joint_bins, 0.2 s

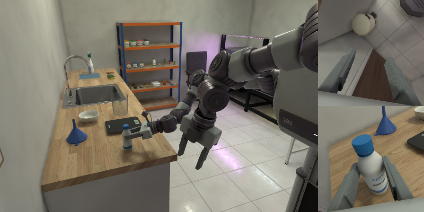R joints 53 70 -98 94 32 -43 -93, 609 -532 85, 88 -36 -31, -38 -92 -1, 45. L joints 124 -2 -117 101 -51 16 -138, 489 -80 223, 18 -13 -98, -43 88 -20, 60. Torso joints 829. Camera 753 389 630, -31 -87 -39, -94 34 -1

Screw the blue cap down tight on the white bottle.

128 127 128 127 129 128 128 172 128 128 128 128 128 128 128 148 128
